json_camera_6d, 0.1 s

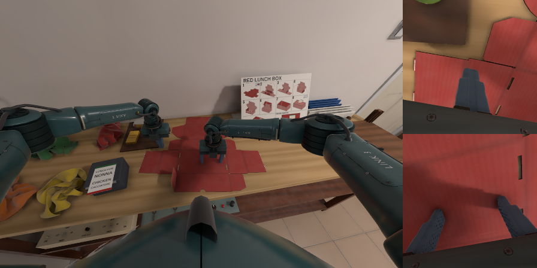R 47 124 630, 0 72 69, 100 -1 1, 76. L -193 54 649, 3 72 69, 100 -3 -1, 0. Base. Head 0 44. Camera 1340, 0 -72 -69
{"right": {"position": [0.047, 0.124, 0.630], "rotation": [-0.011, -0.690, 0.723, 1.000, -0.007, 0.008], "gripper": 0.076}, "left": {"position": [-0.193, 0.054, 0.649], "rotation": [-0.011, -0.692, 0.722, 0.999, -0.031, -0.015], "gripper": 0.000}, "base": [0.000, 0.000, 0.000], "head": [-0.001, 0.766]}

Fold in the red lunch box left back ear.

{"right": {"position": [0.047, 0.134, 0.639], "rotation": [-0.009, -0.687, 0.727, 1.000, -0.001, 0.011], "gripper": 0.076}, "left": {"position": [-0.193, 0.056, 0.695], "rotation": [-0.012, -0.699, 0.715, 1.000, -0.011, 0.005], "gripper": 0.000}, "base": [0.000, 0.000, 0.000], "head": [-0.001, 0.766]}
